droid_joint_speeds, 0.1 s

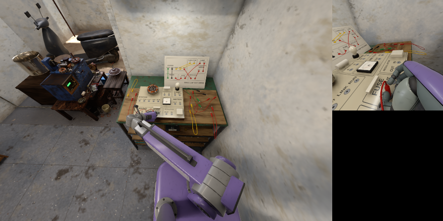R joints -51 74 62 -57 -87 169, 536 297 928, 74 0 -67, 0 -100 0, 4, tips 18 31 104, 18 64 105, 6 36 87, -9 32 78, -18 32 70. Torso joints 697. Base. Head 2 55. Camera 28 175 1666, 58 2 -82, 4 -100 0

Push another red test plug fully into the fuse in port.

[0.01, -0.01, 0.005, 0.00, 0.01, 0.00, 0.95, 0.000, 0.000, 0.000, 0.000, 0.000, 0.000, 0.000, 0.000, 0.000, 0.000, 0.000, 0.000, 0.000, 0.000, 0.000, 0.000, 0.000, 0.000, 0.00, 0.00, 0.00]
